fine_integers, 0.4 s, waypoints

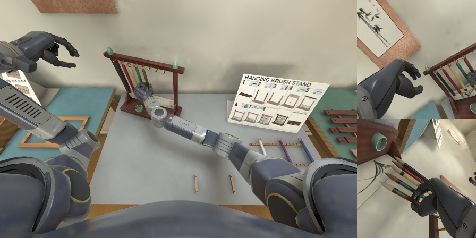R 599 170 230, 99 -13 -3, 13 99 0, 10, tips 15 33 124, 24 58 125, 6 58 125, -10 42 59, -21 40 54. L 510 380 431, 55 -10 -83, -82 14 -56, 22, tips 15 -28 125, 24 -65 125, 6 -65 126, -10 -40 66, -22 -39 60. Base. Head 0 57. Camera 103 2 674, 54 0 -84, 0 -100 0
59927,17019,22982,1046,15969,-949,994,1491,3319,12396,2352,5780,12533,616,5846,12526,-960,4150,5933,-2146,4023,5362,51012,38017,43145,-17365,20587,-6282,2196,1498,-2822,12484,2388,-6489,12545,635,-6547,12559,-1004,-4001,6618,-2170,-3896,5966,0,0,0,10,10008

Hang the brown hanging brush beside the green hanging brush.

59935,17020,22951,1046,15975,-950,1410,1478,3085,12432,2363,6037,12557,617,6114,12543,-974,4093,6008,-2123,4024,5350,51028,38011,43146,-17367,20587,-6282,2215,1493,-2832,12484,2385,-6463,12544,633,-6553,12556,-1006,-4000,6572,-2126,-3942,5940,-4,-23,-1,16,10008
